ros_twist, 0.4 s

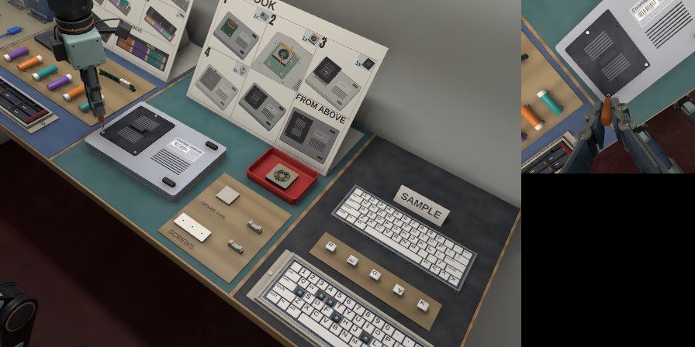R 456 84 110, 3 -1 -100, -38 -92 0, 11. Base. Camera 22 -596 739, 59 35 -73, 59 -80 9

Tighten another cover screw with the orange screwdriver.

twist: {linear: {x: 0.007, y: 0.002, z: 0.000}, angular: {x: -0.02, y: 0.01, z: -2.22}}
gripper: {position: 0.006}
cmd_vel: {linear: {x: 0.000, y: 0.000}, angular: {z: 0.000}}
